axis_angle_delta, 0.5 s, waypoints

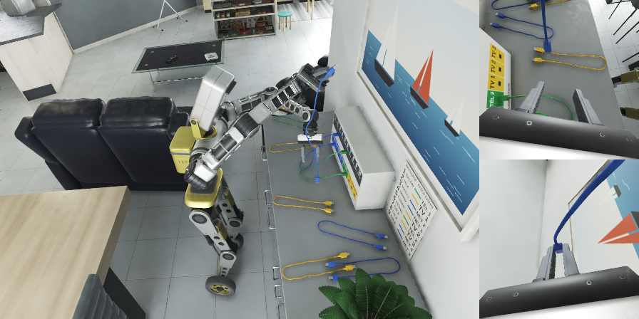R 553 -46 1594, 50 -65 58, 75 -2 -66, 15. L 521 34 1101, 4 -57 -82, -98 15 -16, 55. Base. Camera 451 -1068 2114, -18 72 -67, 98 15 -10

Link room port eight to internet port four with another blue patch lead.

right position: 0.0 0.0 0.0; gripper: 0.0
left position: -0.1 -1.8 -1.1; rotation: -0.63 0.61 0.48 16.2
